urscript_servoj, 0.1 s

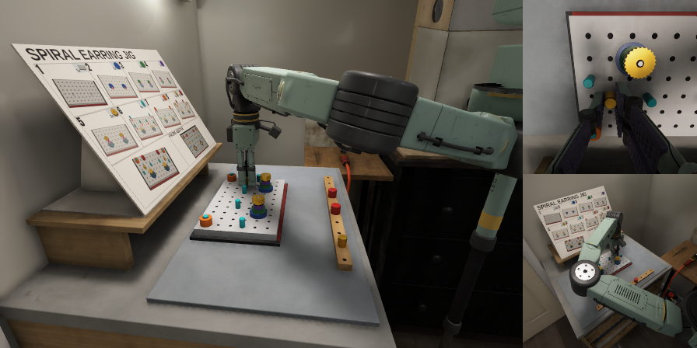R joints -40 104 87 97 76 92 122, 739 -90 51, 0 0 -100, 0 100 0, 13. Torso joints 619. Base. Camera 601 588 345, 14 -91 -38, -99 -14 -1
servoj([-0.6916, 1.8157, 1.5097, 1.6848, 1.3214, 1.6018, 2.1329])
rq_move(227)
set_torso([0.619])
set_base([0.000, 0.000, 0.0000])

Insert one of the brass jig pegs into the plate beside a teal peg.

rq_move(201)
set_base([0.000, 0.000, 0.0002])
